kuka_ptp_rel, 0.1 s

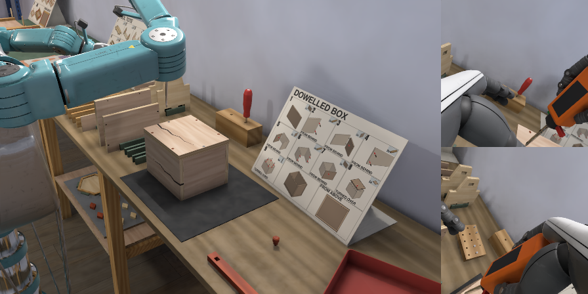R joints 100 18 -77 87 65 -83 53, 551 -20 354, 0 0 -100, 97 26 0, 36, tips 15 22 124, 21 72 125, 3 73 125. L joints 70 53 -71 126 32 -46 136, 499 67 318, 23 -90 -37, -94 -31 18, 96, tips 15 12 123, 21 -106 124, 4 -106 125. Torso joints 402. Base. Camera -194 -1027 739, 61 63 -48, 72 -69 1

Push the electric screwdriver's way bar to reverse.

R: GRIP(20.7)
L: PTP_REL {A1 -1.36, A2 0.18, A3 1.05, A4 0.03, A5 -4.24, A6 0.77, A7 0.65}
L: GRIP(95.9)
